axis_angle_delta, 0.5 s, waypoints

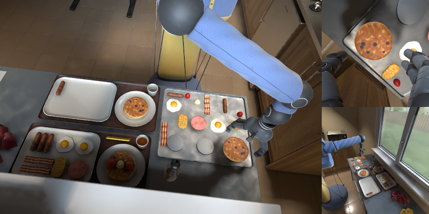R 778 207 98, -1 -2 -100, -77 -64 2, 132, tips 0 -78 176, 15 76 178, -15 77 178. Base. Camera 1116 -227 938, -51 6 -86, -1 100 7

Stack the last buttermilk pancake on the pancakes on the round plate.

position: 1.5 -1.2 -7.2; rotation: 0.71 -0.15 0.69 0.8; gripper: 13.2; thumb: 0.0 0.0 0.0; index: 0.0 0.0 0.0; middle: 0.0 0.0 -0.1
base: 0.0 0.0 0.0
